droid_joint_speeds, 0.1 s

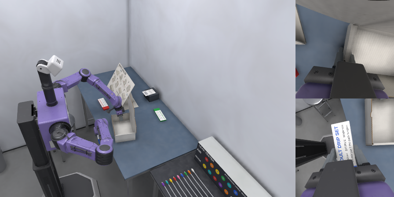R joints 98 51 68 138 -82 -55 11, 322 -36 944, 0 47 -88, 100 -1 0, 56. L joints 91 41 62 93 -82 -65 67, 545 197 825, 17 -2 -99, -13 -99 0, 14. Torso joints 784. Base. Camera 158 -1265 2222, 31 73 -61, 93 -36 4

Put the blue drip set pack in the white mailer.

[0.00, 0.00, 0.00, 0.00, 0.00, 0.00, 0.00, 0.43, 0.00, -0.36, -0.02, -0.18, 0.08, -0.05, 0.40, 0.87, 0.000, 0.000, 0.000, 0.00]
